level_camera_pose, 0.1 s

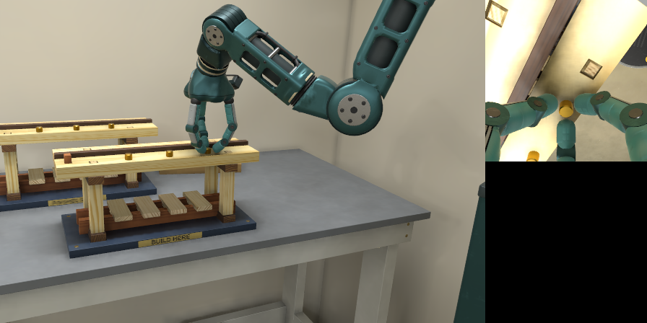R -60 239 915, 0 100 0, 42 0 -91, 19, tips 0 -18 152, 15 9 152, -15 9 152. Base. Camera 425, 1 28 96, 100 -5 0
R485560479500600500542500409019t500500500i500500500m500500500 B500500500

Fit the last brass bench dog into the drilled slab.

R485556479500600500542500409020t500498500i502501500m498501500
